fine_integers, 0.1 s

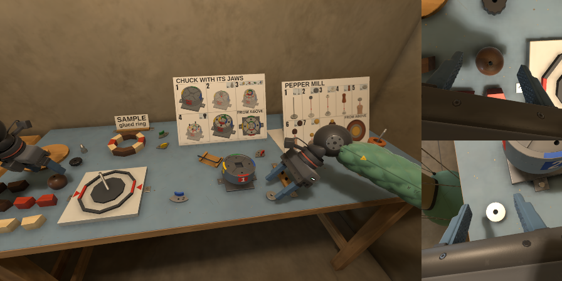R 552 -99 905, -21 58 -79, 94 34 0, 64. L 448 632 928, 34 3 -94, 8 -100 0, 82. Base. Head 12 36. Camera 141 21 1356, 79 17 -59, 21 -98 0
55161,-9894,90456,-14673,-20870,-4999,6356,44797,63231,92816,-30779,-1289,-5419,8207,0,0,0,2072,6233

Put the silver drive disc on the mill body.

55211,-9887,90427,-14665,-20862,-5003,6356,44812,63529,92553,-30726,-1324,-5417,8207,-10,4,5,2070,6234
